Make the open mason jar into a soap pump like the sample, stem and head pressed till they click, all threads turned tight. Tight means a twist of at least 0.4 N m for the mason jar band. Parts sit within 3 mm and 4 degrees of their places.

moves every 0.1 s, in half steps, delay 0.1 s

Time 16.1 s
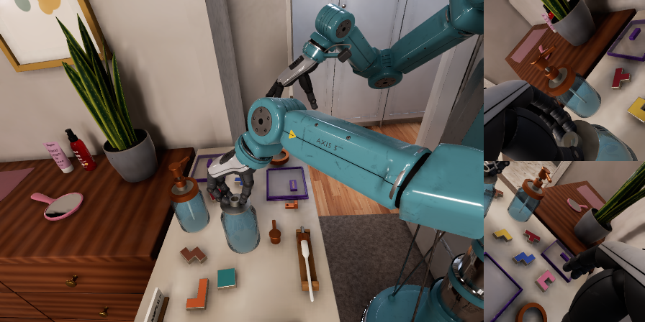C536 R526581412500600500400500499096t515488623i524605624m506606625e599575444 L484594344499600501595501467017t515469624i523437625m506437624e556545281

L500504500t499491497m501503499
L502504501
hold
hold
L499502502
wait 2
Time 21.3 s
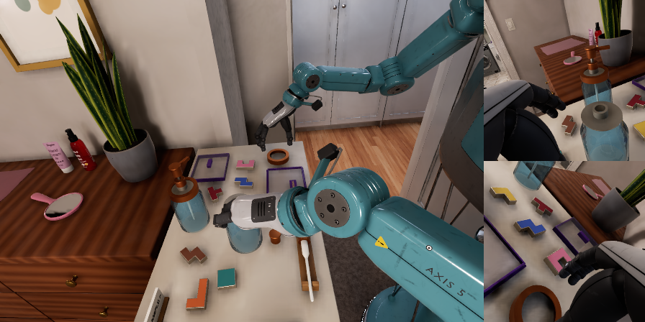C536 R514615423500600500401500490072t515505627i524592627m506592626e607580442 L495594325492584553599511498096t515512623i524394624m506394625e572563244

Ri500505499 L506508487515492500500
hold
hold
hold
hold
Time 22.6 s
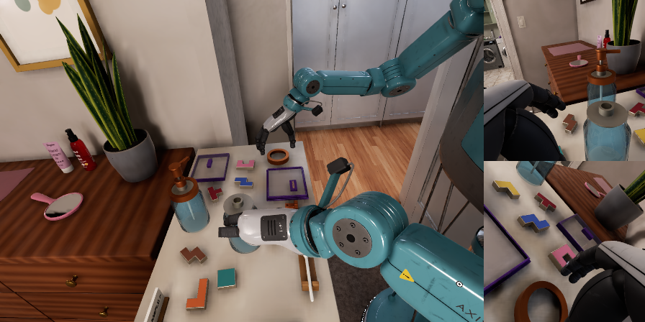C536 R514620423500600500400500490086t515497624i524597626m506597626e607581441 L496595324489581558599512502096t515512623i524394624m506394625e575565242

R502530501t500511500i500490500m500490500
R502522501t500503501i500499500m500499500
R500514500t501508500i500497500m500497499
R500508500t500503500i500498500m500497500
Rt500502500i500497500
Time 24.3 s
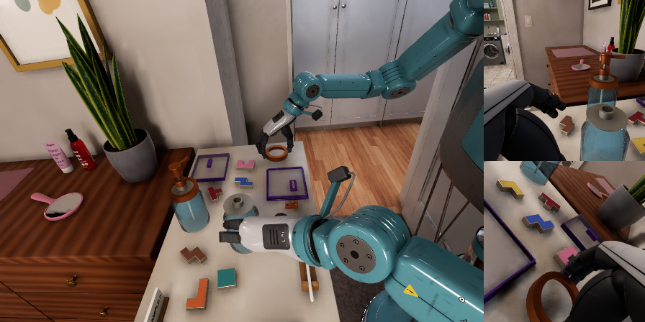C536 R513620420500600500401500489066t515508624i524589625m506589625e607582440 L495597325486572568599511509096t515512623i524394624m506394625e578568243

R470432420500492500500 L489534507535482500500
R468438413500492500500 L488538511535484500500
R468442408498492499500 L490536512535484500500
R466446408498490499500 L493534508535482500500
R466450406500488500500 L494530506534482500500
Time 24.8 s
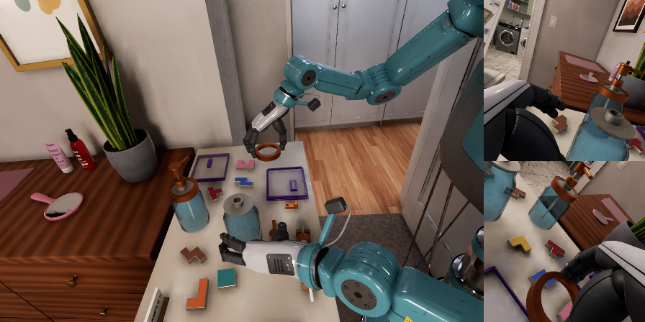C536 R504601395500600500402500481066t515508624i524589625m506589625e588580428 L492605328473544586596504529096t515512623i524394624m506394625e589584253

R466454406500488500500 L494524506531486501500
R465458403500490500500 L497514503518490501500
R464464401500490500500 L500506500506496500500
R462468398499490502500
R463474396499490502500e450462439
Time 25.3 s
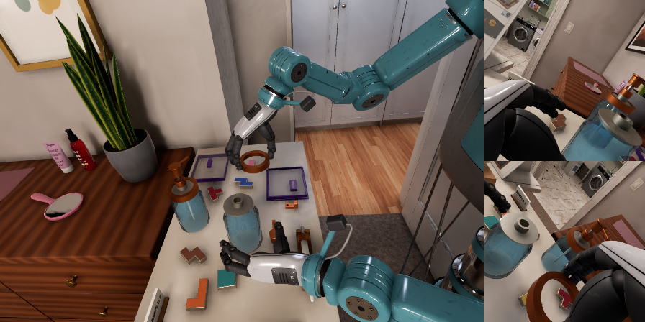C536 R494591369500600500404500471066t515508624i524589625m506589625e572573411 L491608329466531589593500536096t515512623i524394624m506394625e593588259

R463482396500490500500e448448452
R465490401498492499500e454448452
R470506420497494501500e472466449
R479520439499496502500e486484456
R489518467e496494474
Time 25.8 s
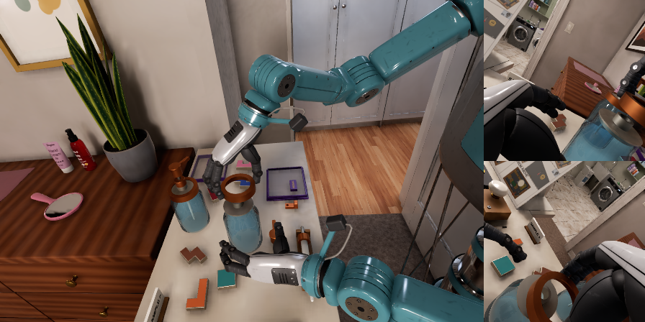C536 R486590345500600500406500465066t515508624i524589625m506589625e562563398 L491608329466531589593500536096t515512623i524394624m506394625e593588259

hold
hold
hold
hold
hold
hold
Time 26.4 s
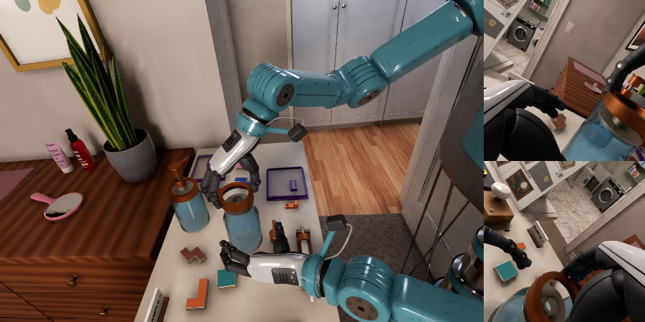C536 R485591344500600500406500465066t515508624i524589625m506589625e562563397 L491608329466531589593500536096t515512623i524394624m506394625e593588259

hold
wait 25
R500510500t500518499m500490499 L496504511t500497501i499502501m500503500
R503518499t500519498i499490500 L491508522
R503520499 L486512533
R500516500 L486514540
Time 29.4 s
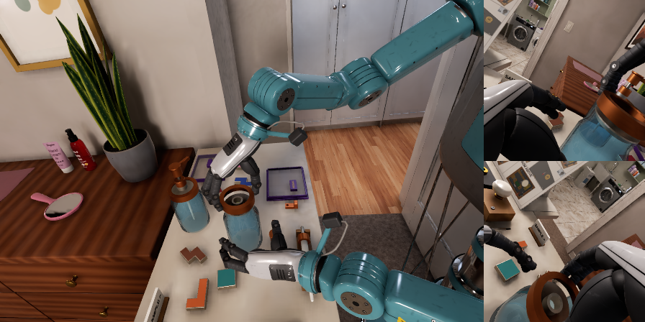C536 R486594344500600500406500465066t515508624i524589625m506589625e563564397 L489610333466531589593500535096t515510624i523396625m506396625e591588263

R500512500 L486514540
R500510500 L487512536t500496500i500505500m500503500
R500508500 L489510530t500494500i500507500m500505500
R500506500 L491508522t500494500i500507500m500505500
R500504500 L493506515t500495500i501506500m500505500
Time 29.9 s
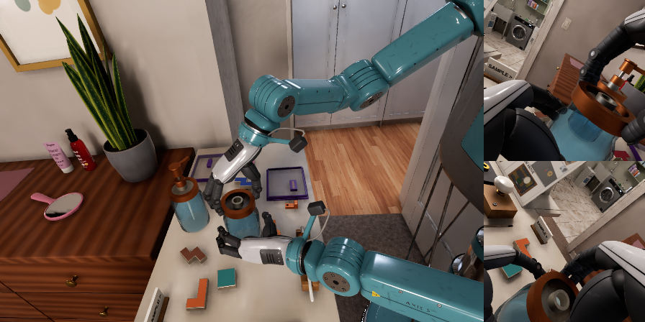C536 R486596344500600500406500465066t515508624i524589625m506589625e564565397 L486613341466531589594500535089t515505624i523402625m506400625e588587272

L496504507t500494500i500507500m500505500
Lt500494500i500507500m500505500
L499500502t500494500i500507500m500505500
Lt500499500i500501500m500505500
Lm500505500
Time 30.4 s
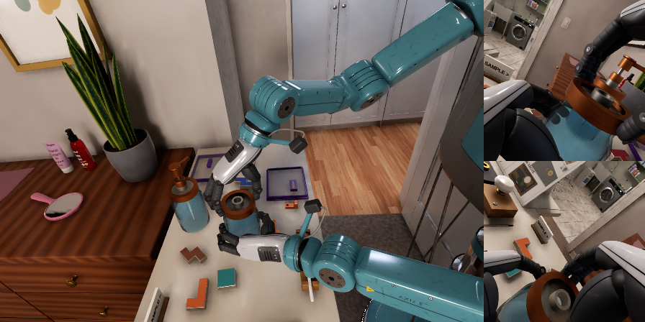C536 R486597344500600500406500465066t515508624i524589625m506589625e564565397 L486613343466531589593500536076t515500624i524408625m506408625e586586274

Lt500497500i500503500m500501500
Lt501489501i500507501m500503500
Lt501481501i500510501m500506500
R499502497 Lt501477500i499512501m500509500
R499504497500506500500
R499504497500542500500 Li499513500
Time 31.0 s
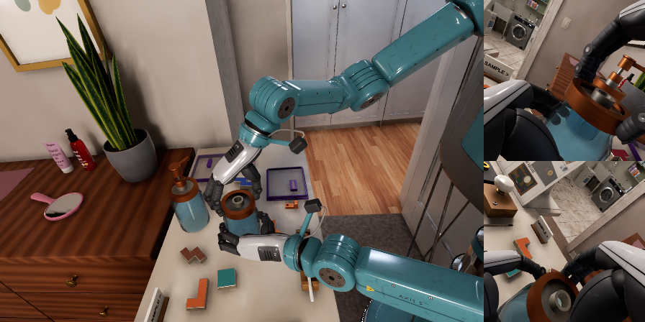C536 R486597344500600500406500467066t514508624i524589625m506588625e564565396 L486613343466531589593499536073t515497625i524409625m506408625e586586274

R501504498500582500500t503520499 Lt501480499
R501504496500602500500e491482441 L501500498
R501502496500604500500e476450442
R499504497500598500500e471430439
R498504499500590500500e475420423
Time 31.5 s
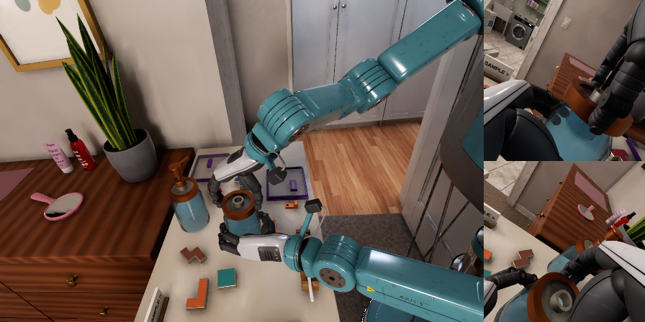C536 R486597343500600500408500540066t513507624i524588625m506588625e562561386 L486613343467531589594499535073t515497624i524410625m506409626e586586274

R500502500500572500500t502510500i500496500m500495500
R500500500500544500500t501500500i500501500m500500501e498450445
R500500500500520500500t500499500m500501500
Rt500499500i500502500m500502500
Rt501499500i500502500m500502499
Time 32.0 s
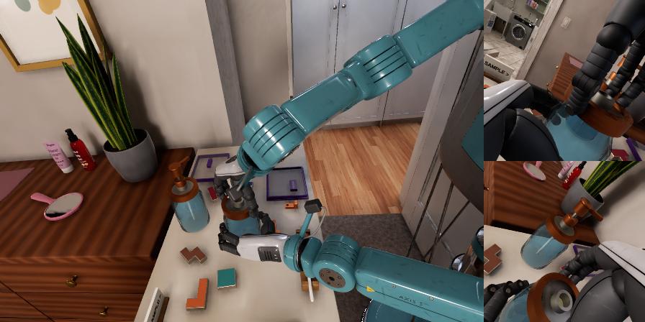C536 R486597343500600500434500575070t513505624i524590625m506590625e559546371 L486613343467531589594499535073t515498624i524410625m506409626e586586274

Rt501498500i500503500m500503500
Rt502494500i500504500m500504500
Ri500503500m500503500
Rt501496500m500501500
R500500500500488500500t501499500
R499500502500474500500e489516551
